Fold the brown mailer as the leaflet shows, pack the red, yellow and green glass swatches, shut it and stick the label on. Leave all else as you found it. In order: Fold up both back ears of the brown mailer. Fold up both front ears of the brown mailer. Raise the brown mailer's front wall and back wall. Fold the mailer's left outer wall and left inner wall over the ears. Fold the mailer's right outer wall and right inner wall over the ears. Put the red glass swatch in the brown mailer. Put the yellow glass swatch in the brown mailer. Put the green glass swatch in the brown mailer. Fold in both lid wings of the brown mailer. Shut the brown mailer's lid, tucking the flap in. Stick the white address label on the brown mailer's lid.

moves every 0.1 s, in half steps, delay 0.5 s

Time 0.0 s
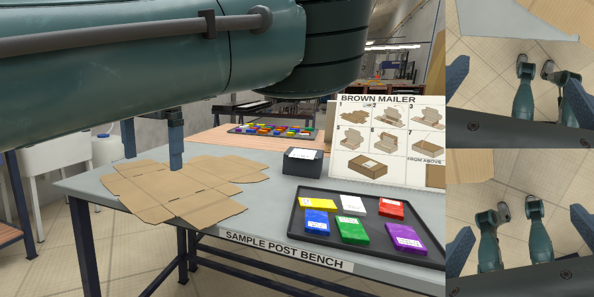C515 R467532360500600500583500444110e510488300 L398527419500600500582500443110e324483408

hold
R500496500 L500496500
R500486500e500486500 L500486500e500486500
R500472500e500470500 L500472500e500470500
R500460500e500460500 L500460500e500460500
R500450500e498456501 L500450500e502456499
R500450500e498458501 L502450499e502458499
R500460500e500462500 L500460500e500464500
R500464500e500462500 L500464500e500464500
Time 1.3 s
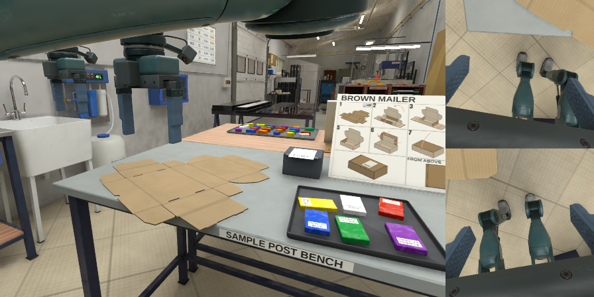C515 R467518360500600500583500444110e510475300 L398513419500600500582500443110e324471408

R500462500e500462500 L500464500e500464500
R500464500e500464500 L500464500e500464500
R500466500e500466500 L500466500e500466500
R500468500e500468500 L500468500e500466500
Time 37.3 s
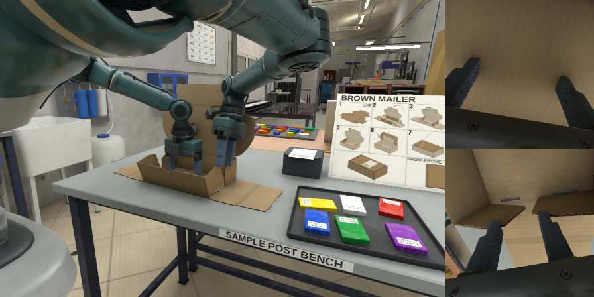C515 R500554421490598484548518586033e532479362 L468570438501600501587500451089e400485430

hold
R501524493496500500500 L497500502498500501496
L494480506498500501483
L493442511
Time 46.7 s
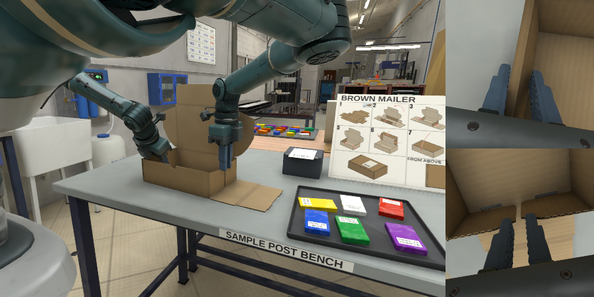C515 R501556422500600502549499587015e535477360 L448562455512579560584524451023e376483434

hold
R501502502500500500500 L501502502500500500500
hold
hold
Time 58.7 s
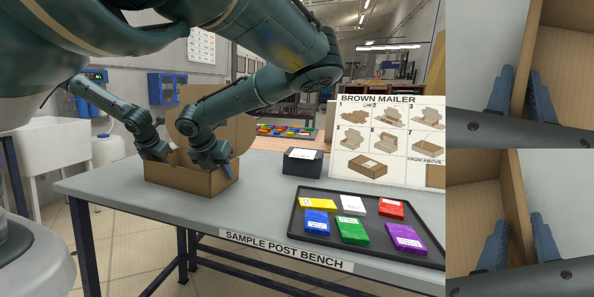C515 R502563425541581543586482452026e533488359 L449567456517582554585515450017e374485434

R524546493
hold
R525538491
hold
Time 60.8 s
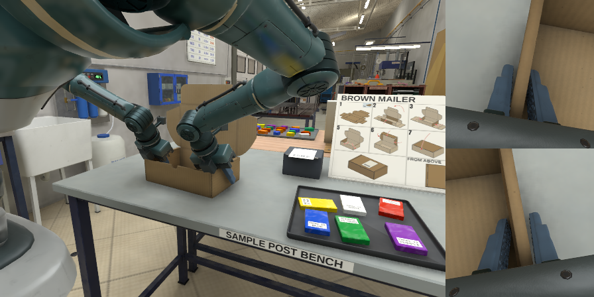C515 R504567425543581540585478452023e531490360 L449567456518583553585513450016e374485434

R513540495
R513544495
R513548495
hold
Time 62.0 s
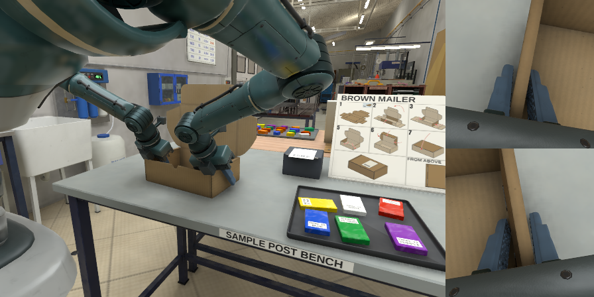C515 R504568424546580538584475452024e530491361 L449567456518583553585513450017e374485434

R505464504 L500472496
R504428502503500498505e516458496 L502438499504500500505e488464507
R510412497e525446491 L501416502503502498500e482448505
R524424486499500503503e534452474 L498418504501506497500e475448505
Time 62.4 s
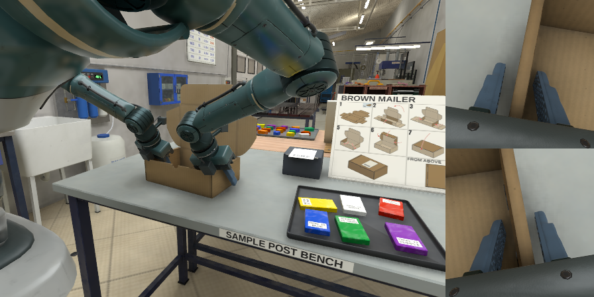C515 R503567424542582540585481451036e532490359 L449567457516581556585518450034e375485434

R554454474493502508500e547462453 L497440511497516499500
R580482463488502511504 L496462518496528500500
R593496457487502514500 L491478521495534498500
R594498456487504514503 L490482522495536498500
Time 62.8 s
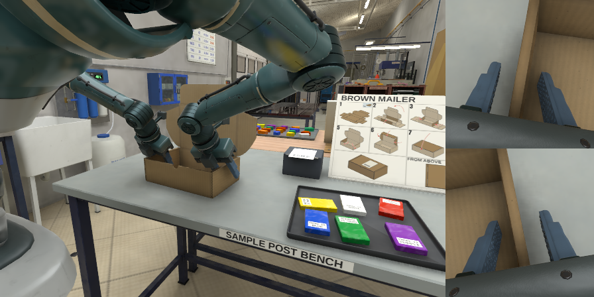C515 R504557425542580542585481450046e536483358 L449557456516580557584519450044e373479435

R596500455487504514500e540482420 L490482522495536498500
R596502455487502514504e533478424 L491482524495534498500
R596500455486502512500 L490484522495536498500
R596498455486504512503 L489484520495536498497e472476491
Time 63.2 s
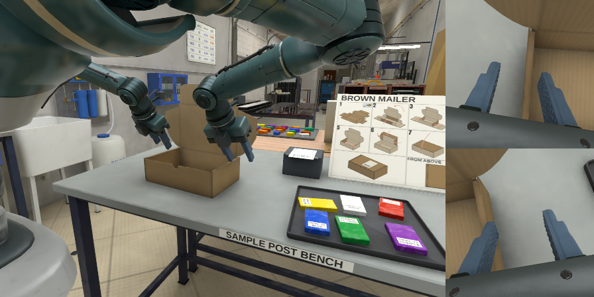C515 R517548418537585536585484450053e547477344 L448545459525581552576517437044e363471434

R596498455487504514500 L490482522496536498500
R598500454487502514504 L490482522496536498500
R595502453486502512500 L489482520495536498500
R595500453486502512503 L489482520496536500500
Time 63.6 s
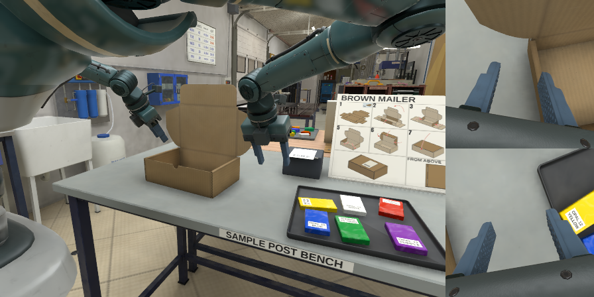C515 R538548408528592527586489450060e554473327 L446541464539583540556513418044e355467432

R596498455486502512500 L489482520496536500500
R596498455486502512504 L490482519495538498500
R593498454487502514500 L492480518495538498500
R588498457487502514500 L494480517495536498500
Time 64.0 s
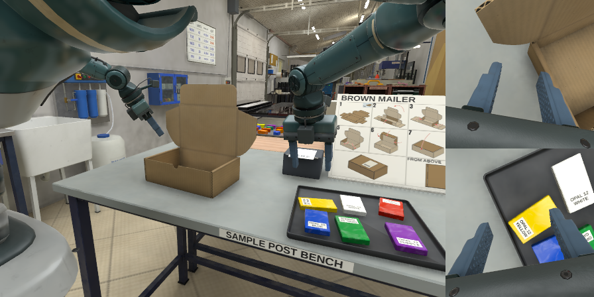C515 R559547397518597517585493448067e556471316 L443537469549583525533509406041e351463430

R571500467489502509500 L496476518495536498500
R547500478493502504500 L498476517495538498500
R524500489497502502500 L500476516496538498500
R507500496 L504476516496536498500
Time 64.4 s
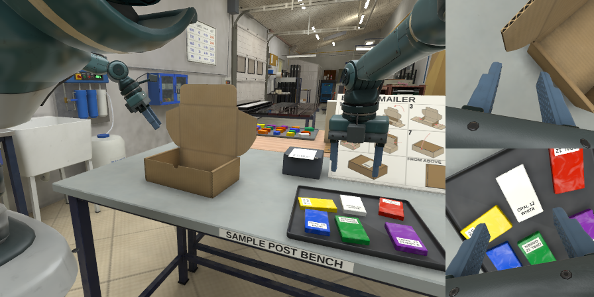C515 R580547387508599507585497447074e557472313 L441533473554584508506505400041e350467430

L511478515495536498500
L516482512495534498500
L514488508497526499500
L510490506500516500500
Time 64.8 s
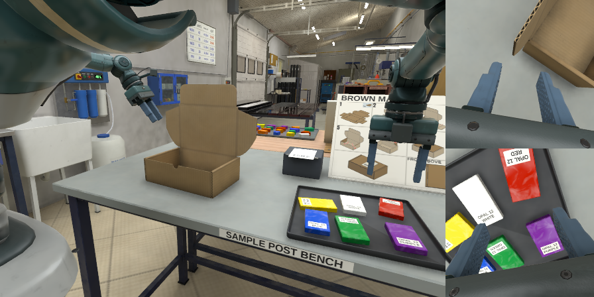C515 R593546380501600501584499446074e556474317 L440527477555583489478501402041e357470433

L505494504500508500500
R500500500
L500502500
hold
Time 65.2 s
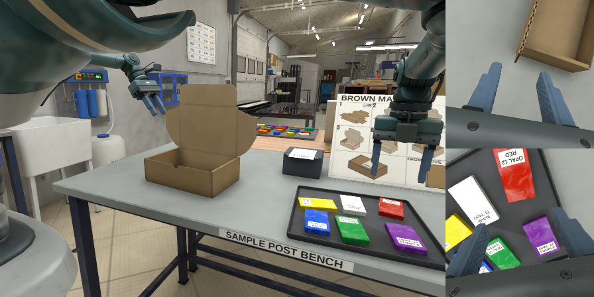C515 R593546380501600501584499446074e556474317 L443523480551581472454498411041e371471435

hold
hold
hold
R501500497
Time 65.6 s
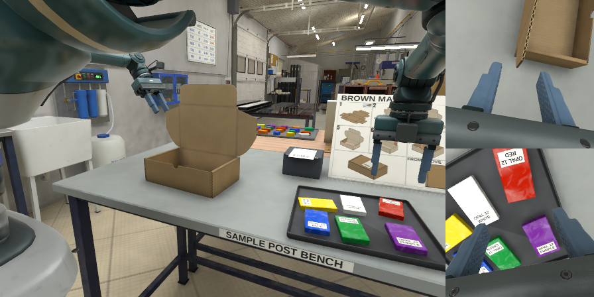C515 R593546380502600501584499446074e556474317 L444522480550581469449498414041e375471435

hold
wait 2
R503516505
R506534510498498501491
R512560516499498503500e489522545
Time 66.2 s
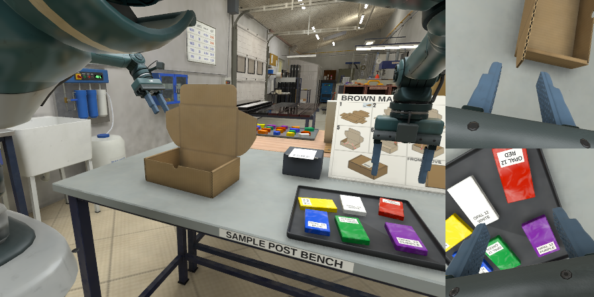C515 R594546380502600501584499446074e556474317 L444522480550581469449498414041e374471435

R514578520499500503494e482538558 Le503494501
R513572518500500500500e480546550
R507560512e482542540
R503546505e485528527
R501536502500500500500
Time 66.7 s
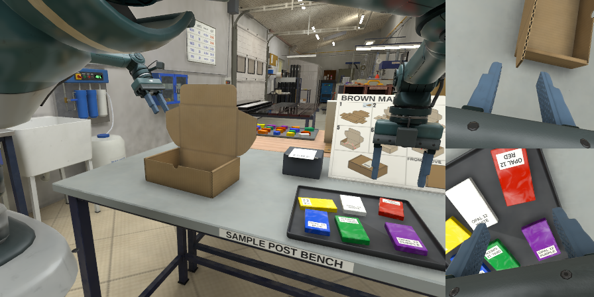C515 R594551381501600500585499447065e555477322 L444522480550581469449498414041e374471435

R500520500
hold
hold
R502498499500500500460
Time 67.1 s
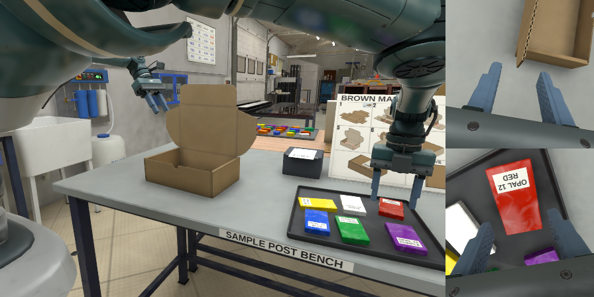C515 R597566384500600500585500447063e551485332 L444522480550581469449498414041e374470435

R502500499500500500460
R500500500500500500460
R500500500500500500460
R500500500500500500490
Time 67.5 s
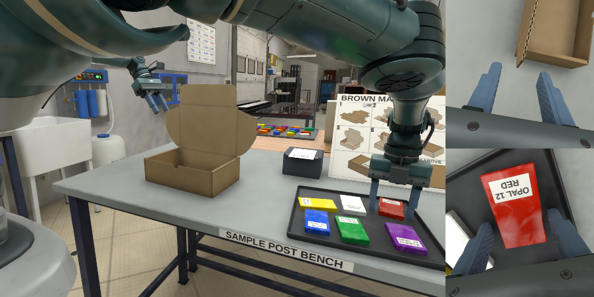C515 R597570384500600500585500447063e550487333 L444522480550581469449498414041e374470435

R500500500500500500490
R500500500500500500490
hold
hold
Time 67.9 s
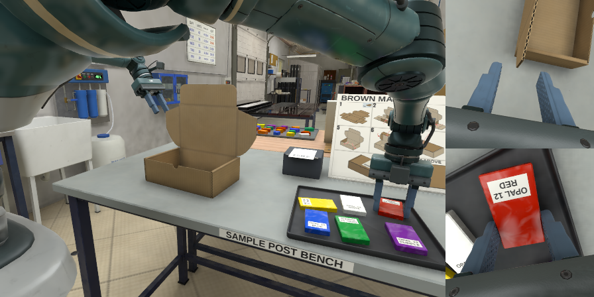C515 R597570384500600500585500447047e550487333 L444522480550581469449498414041e374470435

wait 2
R500484500
R498464501
R494442501
R487428505
R461438513
R433460524e510466473
R411478530500498500500e507474484
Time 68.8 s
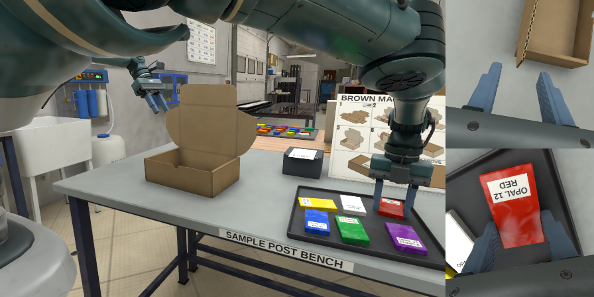C515 R597568384500600500585500447047e551485331 L444522480550581469449498414041e374470435

R400484534e503480494
R397486533
R397484533
R397482533
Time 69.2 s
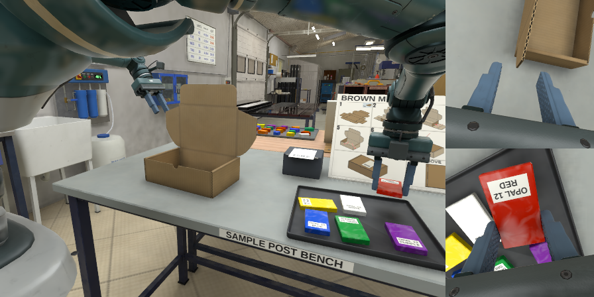C515 R591555386500600500585500447047e554477325 L444522480550581469449498414041e374470435

R394482532501498502500
R396482531e492488527
R398482530e489486541
R396482531e486486545
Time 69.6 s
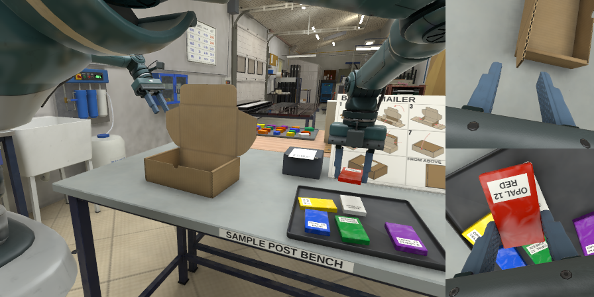C515 R569551394501600500585499447047e555473324 L444522480550581469449498414041e374470435

R395482530
R398482530
R398484535500498500500
R400490538
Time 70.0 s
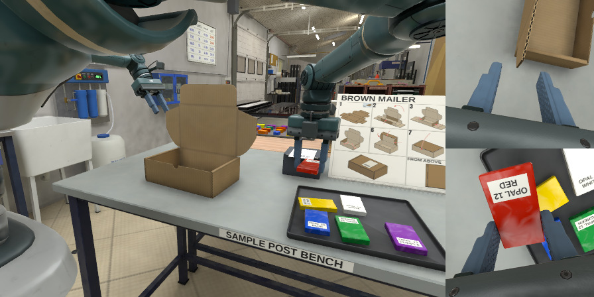C515 R547548401500600500585500448047e553471331 L444522480550581469449498414041e374470435

R400492543
R404496545e452502569
R403498548e444500571
R403500548501498502500e438500570
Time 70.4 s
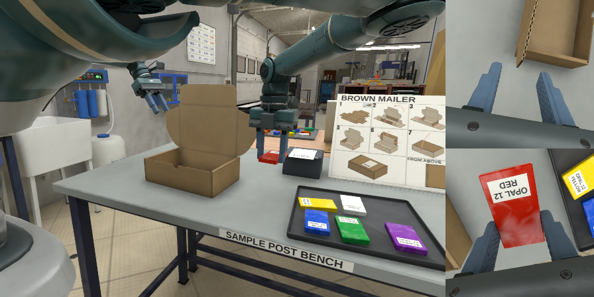C515 R524544408500600500585500448047e548470342 L444522480550581469449498414041e374471435

R404502550
R405500552
R403500553
R405502552
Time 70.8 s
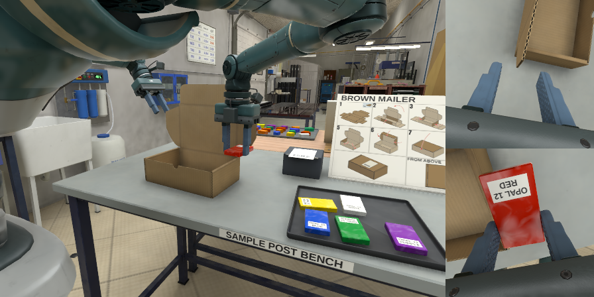C515 R503542418501600500586499448047e538470357 L444522480550581469449498414041e374470435

R405504552e408512548
R414512547500498500500e405512540
R428522539e415518528
R456550523e438532517
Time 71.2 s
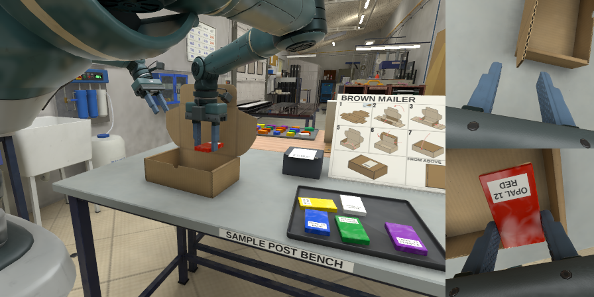C515 R482543429500600500586500449047e521473371 L444522480550581469449498414041e374471435

R484574512e462542506
R499588503e476550498
R502586499e476550495
R500568500e478542494
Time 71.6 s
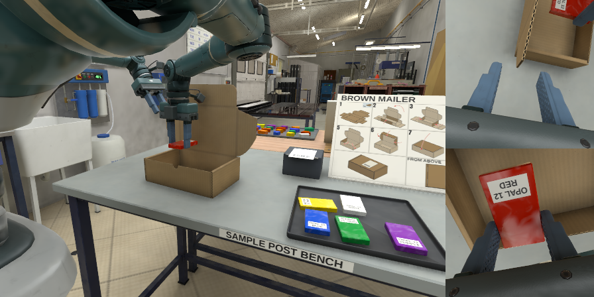C515 R462545440500600499586500450047e501476380 L444522480550581469449498414041e374470435

R500544500e485526497
R500524500e492512498
R500510500500500500510
hold
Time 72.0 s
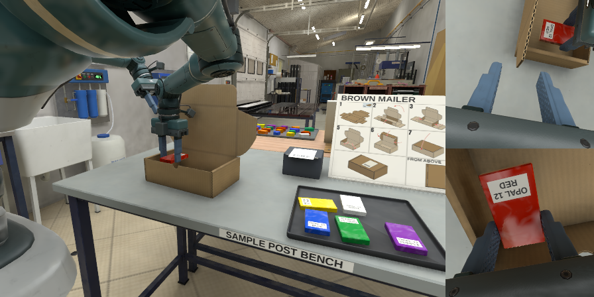C515 R458561442500600500587500450047e494486380 L444522480550581469449498414041e374470435

R500500500
hold
hold
hold
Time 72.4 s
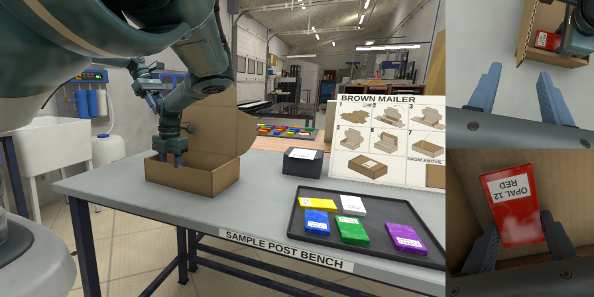C515 R458570442500600500587500450047e491490380 L444522480550581469449498414041e374470435

R500484500
R500462500
R503432501
R502412499
R507406496500502500500e532442505
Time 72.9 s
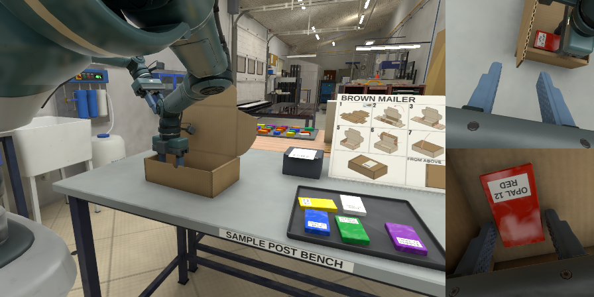C515 R458570442500600500587500450057e491490380 L444522480550581469449498414041e374470435

R515416489500506500503e537446500
R540446477500516500500e558464488
R566478462498526501503e579478473
R582496451498532501500e591488462
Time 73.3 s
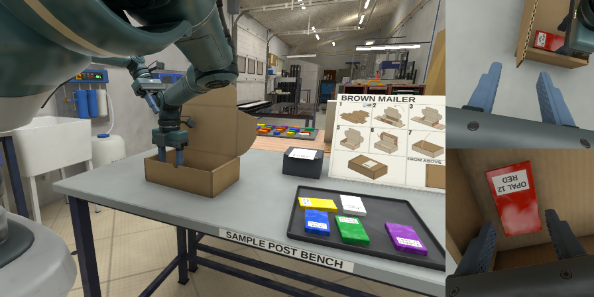C515 R458559442500600500587500450057e496483381 L444522480550581469449498414041e374470435

R586498444498534501500e590486456
R584498441500534500500
R582496442500534500504
R583498439497534499500
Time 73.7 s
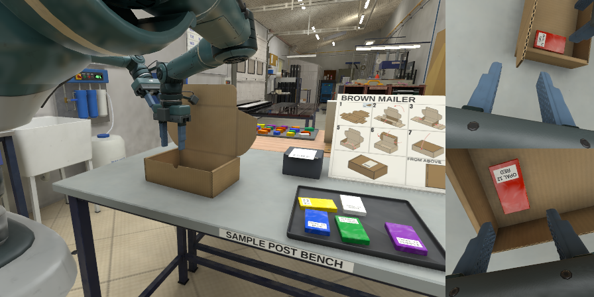C515 R464544439500600501582500443061e509474378 L443522480550581469449498414041e374470435

R584496441497534499500
R586498444500534500500e562486435
R586500449500534500504
R588502452497534499500
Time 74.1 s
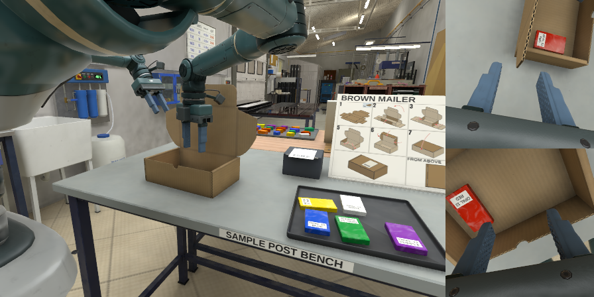C515 R483544426500600501565501424064e529471366 L444522480550581469449498414041e374470435

R590504456497534499500
R594506458500534500500
R597508464500534500504e532498438
R597510468499534498500e523496443
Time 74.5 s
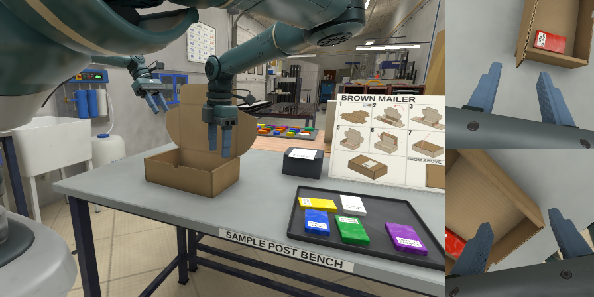C515 R501543414500600501543501409068e543469351 L444522480550581469449498414041e374471435

R596510471499534498500e519502445
R595510469500534500500e517504449
R592510471500532500500e513502454
R571506476500524500500
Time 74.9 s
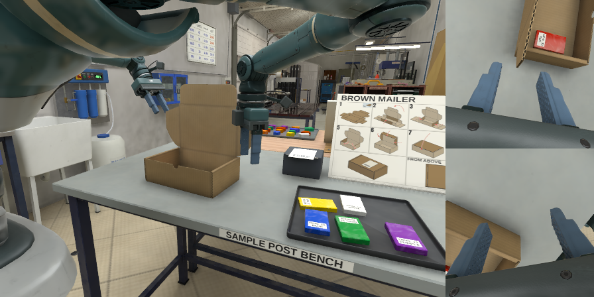C515 R521544404500600500518500402072e551470336 L444522480550581469449498414041e374470435

R547504485500516500503
R522502494
R506502499499502498500
hold
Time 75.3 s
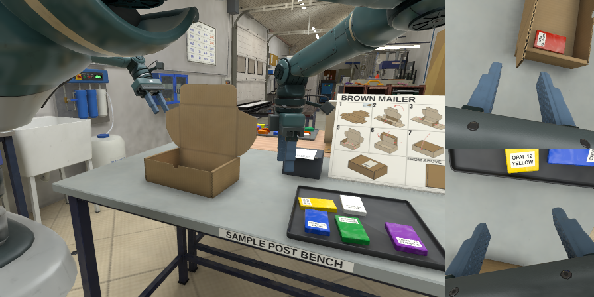C515 R542546397500600500492500400073e555470325 L444522480550581469449498414041e374470435

hold
hold
hold
R504514500500500500496
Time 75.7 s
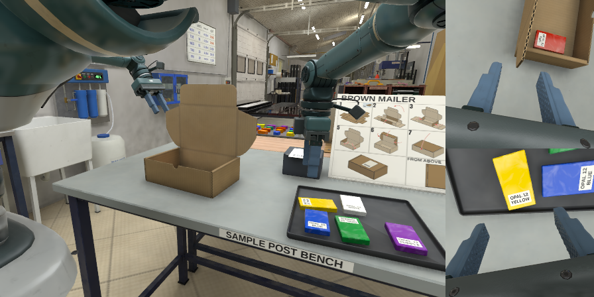C515 R551547394500600500482500402076e555470322 L444522480550581469449498414041e374470435

R512532500500498500486
R521556500
R527574499501496502494
R522572499
R513558499500498500500
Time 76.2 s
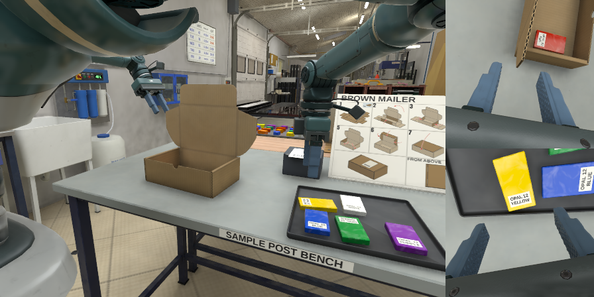C515 R551547394500600500482500402076e555471322 L444522480550581469449498414041e374470435

R505542502e495516515
R503532501e495508512 L500500500
R500516500
R499506498
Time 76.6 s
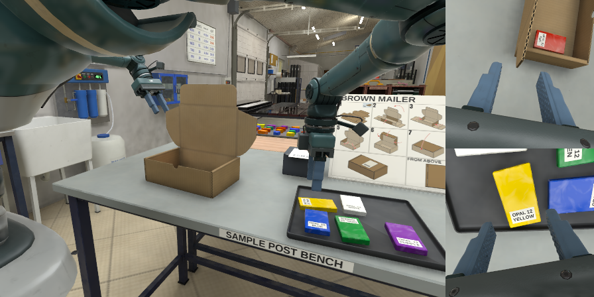C515 R555561393499600500484500401059e554477325 L444522480550581469449498414041e374470435

hold
R500500500500500500460
R500500500500500500460
R500500500500500500460
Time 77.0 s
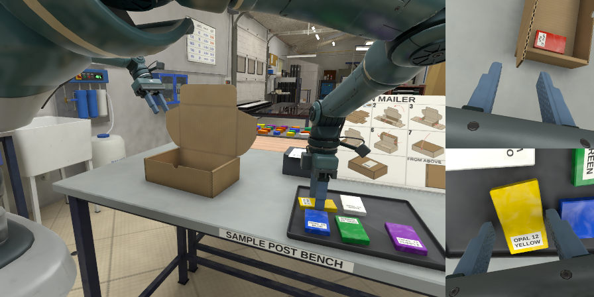C515 R557569393500600500484500401059e553480327 L444522480550581469449498414041e374470435

R500500500500500500460
R500500500500500500490
R500500500500500500490
R500500500500500500490
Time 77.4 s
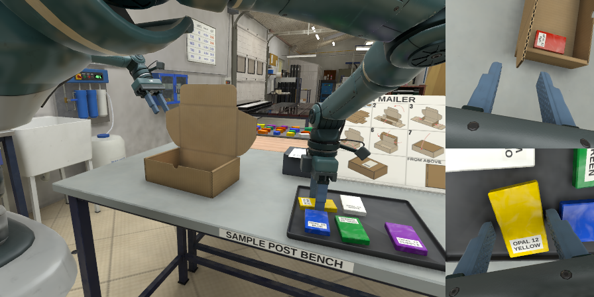C515 R557570393500600500484500401051e553480327 L444522480550581469449498414041e375470435

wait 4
R500484500
R500466500
R497442502500498500500
R490428503500496500500
R465432508500486500500
R438446512500476500500
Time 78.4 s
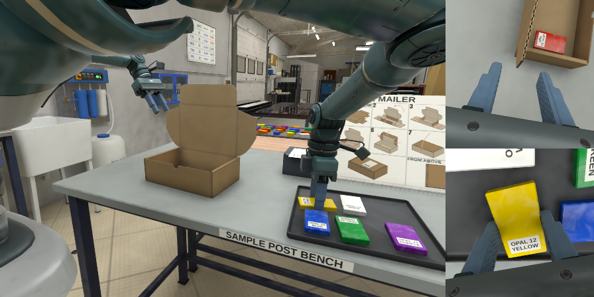C515 R557569393500600500484500401047e553479327 L444522480550581469449498414041e375470435

R420460518500470500500e496478518
R408470525500466500500e492480534
R404476529500464500500
R404480534500462500500
